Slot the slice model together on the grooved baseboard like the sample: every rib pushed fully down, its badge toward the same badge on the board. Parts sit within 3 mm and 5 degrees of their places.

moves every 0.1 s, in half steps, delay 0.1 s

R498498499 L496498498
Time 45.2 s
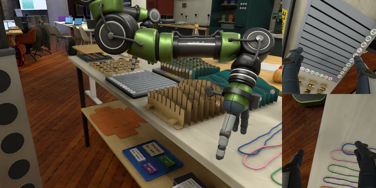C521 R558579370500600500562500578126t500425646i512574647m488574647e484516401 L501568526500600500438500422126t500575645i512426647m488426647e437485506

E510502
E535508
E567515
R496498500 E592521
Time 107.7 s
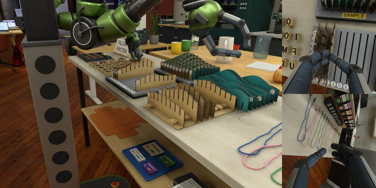C521 R561523386575559468554419477012t500485645i512514647m488514647e461518431 L495564542519593531555515418000t500509644i512494646m488494646e393509510

hold
hold
hold
Lt500488495i500512495m500511495
Lt500501500i500501500m500501500
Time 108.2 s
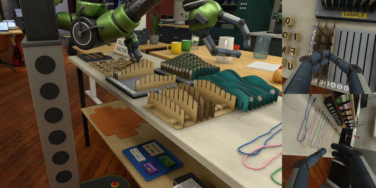C521 R561523386575559468554419477012t500485645i512514647m488514647e461518431 L494565542521593531556515418000t500509644i512494646m488494646e392508510

Lt500501500i500499500m500499500
Lt500502500i500497500m500497500
Lt500503500i500496500m500496500
hold
Lm500497500
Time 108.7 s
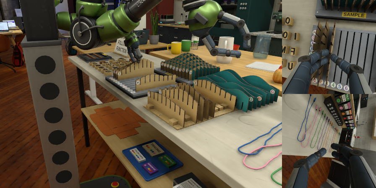C521 R561523386575559468554419477012t500485645i512514647m488514647e460518431 L494566542521593531556515418004t500512645i512491646m488491646e392508510

Li500496500m500497500
L498494499
L498484499t500501501
L500466494500502500500
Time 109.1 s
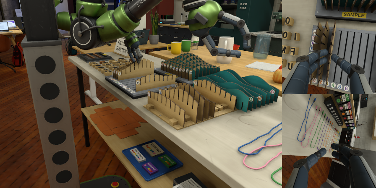C521 R561523386575559468554419477012t500485645i512514647m488514647e461518431 L494565542521593531556515418009t500514645i512488647m488487646e392508510

L504446484500506500500m500499500
L516438457500518500500
L527446420499530502500
L537464385500544504500
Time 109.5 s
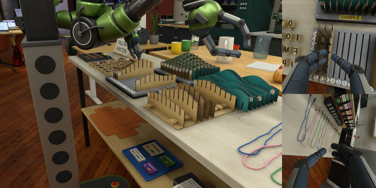C521 R561523386575559468554419477012t500485645i512514647m488514647e461518431 L496557538522593530551515415011t500515646i512486647m488486646e392508515

L542482362500554504500
L543494349498560504500
L542502342498562506500
L538506340498564506500
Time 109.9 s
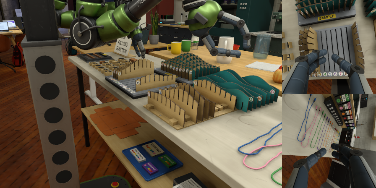C521 R561523386575559468554419477012t500485645i512514647m488514647e461518431 L503554516528593523524516404012t500515646i512486647m488486646e400513530

L537506338500566506500
L534506339500568506500
L532506338500570506500
L531504337500572506500
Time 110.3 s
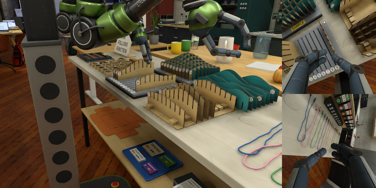C521 R561523386575559468554419477012t500485645i512514647m488514647e461518431 L509555490531594513487517402012t500515646i512486647m488486646e419518533

L529504337500574504500
L529506337500578504500
L530510339502580505500
L528520349502578505500
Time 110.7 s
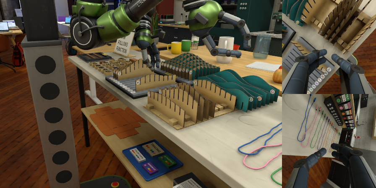C521 R561523386574559468554419477012t500485645i512514647m488514647e461518431 L513556466531595502453518414012t500515646i512486647m488486646e433519526

L525534365502572505500
L519548397501556503500
L512556436499536502500
L503552471500518500500
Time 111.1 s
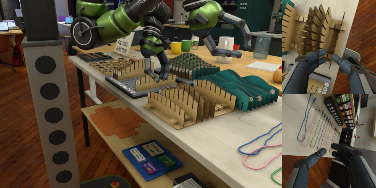C521 R562523386574559468554419477012t500485645i512514647m488514647e461518431 L518561443527596492422517440012t500515646i512486647m488486646e450517512

L499542491
L498526499
hold
L497504501
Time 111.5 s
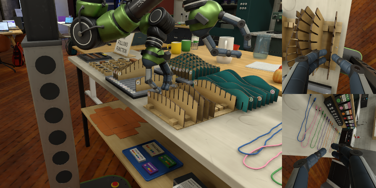C521 R561523386575559468554419477012t500485645i512514647m488514647e460518431 L519569439526596490417517447012t500515646i512486647m488486646e453516510

hold
hold
hold
hold
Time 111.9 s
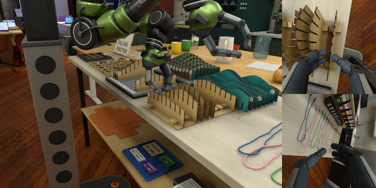C521 R562523386574559468554419477012t500485645i512514647m488514647e461518431 L519569439527596490417517447012t500515646i512486647m488486646e453516510

hold
hold
L495498502
hold
hold
L497498501
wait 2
L497508501499502502500
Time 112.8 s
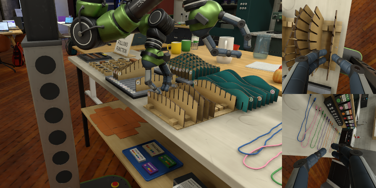C521 R562523386575559468554419477012t500485645i512514647m488514647e461518431 L518569439527596490417517447012t500515646i512486647m488486646e452516510

L497518503
L497524503
L497526503
L497520501
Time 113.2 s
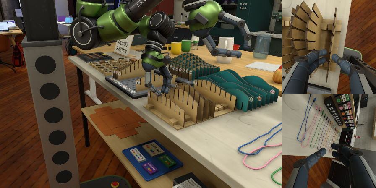C521 R562523386574559468554419477012t500485645i512514647m488514647e461518431 L518572439526596489417516447012t500515646i512486647m488486646e452516510

L497514501t500495500i500504500m500503501
L497508501i500505500m500504501
Lt500494500i500505500m500504500
Lt500494500i500505500m500506500
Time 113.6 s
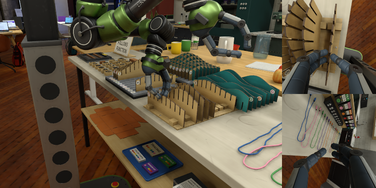C521 R562523386574559468554419477012t500485645i512514647m488514647e461518431 L518574439526596489417516447005t500511646i512490647m488489647e452516510

L497496501t500495500i500505500m500506500
L497488501t500500499i500501500m500503500
L497476501t500489494i500509496m500508496
L497458501t500479487i500516491m500515491
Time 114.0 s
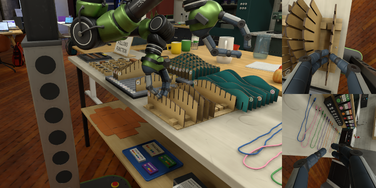C521 R562523386575559468554419477012t500485645i512514647m488514647e461518431 L518574439526596489417516447001t500510646i512491648m488491648e452516510

L497440501t500471482i500522488m500520488
L497416501t500473484m500520489
L497394503500498500500
L495376522500484500500t500475485
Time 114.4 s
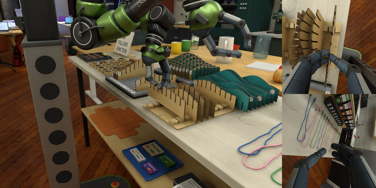C521 R562523386575559468554419477012t500485645i512514647m488514647e461518431 L518564439526596489417516447000t500507644i512492646m488492646e453516510

L492368544500468500500
L489384580500446500500
L483406608502430501500
L481432629502418501500
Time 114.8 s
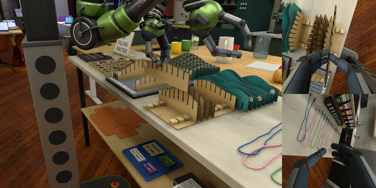C521 R562523386575559468554419477012t500485645i512514647m488514647e461518431 L517543447527596494428516432000t500507644i512492646m488492646e452517511

L480450637501414503500
L477472640501412503500
L475492643501412503500
L470520646504412502500
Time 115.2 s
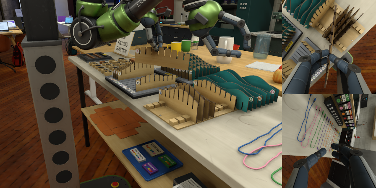C521 R561523386575559468554419477012t500485645i512514647m488514647e461518431 L514536473524597509474516405000t500507644i512492646m488492646e439519523

L467544649504414502500
L463564647502416501500
L461576646502418501500
L460584633502426501500
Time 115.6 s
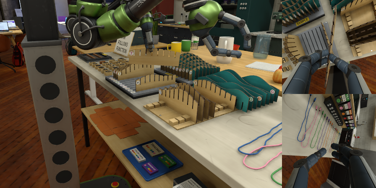C521 R561523386575559468554419477012t500485645i512514647m488514647e461518431 L509544497516597519521516404000t500507644i512492646m488492646e420518530

L462586618502434501500
L471586585502452501500
L481582557503468499500
L490574528
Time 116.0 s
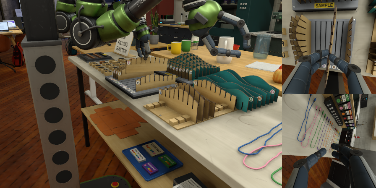C521 R561523386575559468554419477012t500485645i512514647m488514647e461518431 L503556512508597523549516414000t500507644i512492646m488492646e408516531

L495562513
L497544503
L498530499500500500500
hold
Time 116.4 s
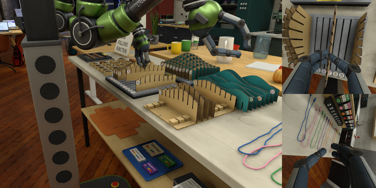C521 R561523386575559468554419477012t500485645i512514647m488514647e461518431 L503566515508597525552517417000t500507644i512492646m488492646e404514530

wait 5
L500500500
hold
L501500498
hold
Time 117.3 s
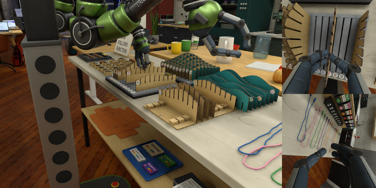C521 R561523386575559468554419477012t500485645i512514647m488514647e461518431 L503568515507597524552517417000t500507644i512492646m488492646e405514530

Lt500476486i500522488m500521489
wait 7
L498504499503500499500
L498510499505500498500
L498514499
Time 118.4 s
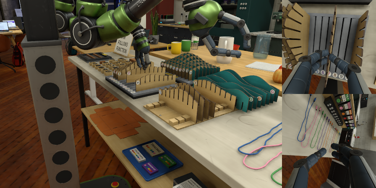C521 R561523386575559468554419477012t500485645i512514647m488514647e461518431 L503568515508597525552517417000t500507644i512492646m488492646e405514530

L498516499503500497500
L502514501
L505514504
L503512503502500496500
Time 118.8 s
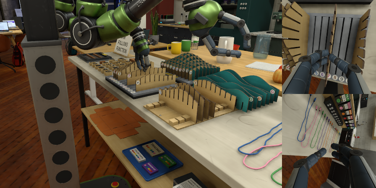C521 R561523386575559468554419477012t500485645i512514647m488514647e461518431 L503570515509596527553518417000t500507644i512493646m488492646e404514531

L500512500502500494500
L494516498503500493500
L492520499
L491520501
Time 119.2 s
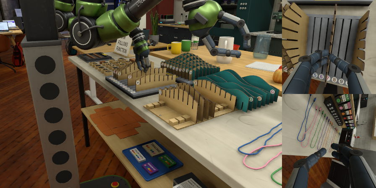C521 R561523386575559468554419477012t500485645i512514647m488514647e460518431 L504571514512595528553518417000t500507644i512493646m488492646e404514532

Lt500475485i500520490m500520490
hold
hold
L491512501
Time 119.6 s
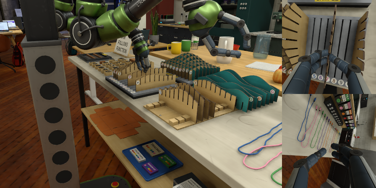C521 R561523386575559468554419477012t500485645i512514647m488514647e460518431 L504572514514595529554517417000t500506643i512492646m488491646e403514533

L491506501
L493498501
L493492501
L497488501
L497484501
